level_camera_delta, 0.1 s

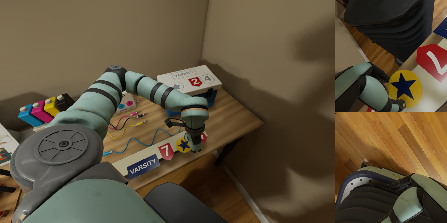R 167 944 -211, -46 45 76, 14 89 -44, 81, tips 13 -10 103, 18 89 104, 3 90 105. L 45 480 217, -18 89 41, -37 -45 81, 22, tips 12 -15 104, 12 -64 105, 5 -37 63. Base. Head 36 44. Camera 1347, -7 77 63, 100 8 0

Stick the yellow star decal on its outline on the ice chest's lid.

R500500500t500500500i500500500m500500500 L502498497498500499493t500495500i500505500m500500500 B500500500
